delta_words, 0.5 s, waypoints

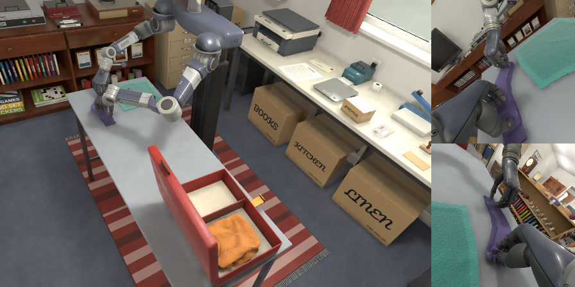R -499 1092 1485, -2 99 -12, -17 -12 -98, 0, tips 16 40 125, 23 54 126, 3 51 126, -13 47 122, -27 49 110. L -432 1076 1311, -4 100 6, 63 7 -77, 39, tips 15 -20 124, 21 -74 125, 4 -74 125, -13 -73 122, -27 -76 110. Base. Camera 1120, 9 68 73, 99 -13 0

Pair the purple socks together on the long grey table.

R left 1 up 13 near 12 tipaway 10 ccw 1 tipright 2t501518493i497488496m501495497r500501500l500500500 L right 29 up 26 near 20 tipaway 1 ccw 4 tipleft 1 open 12t500507500i500493500m500493500r500493500l500493500 B500500500
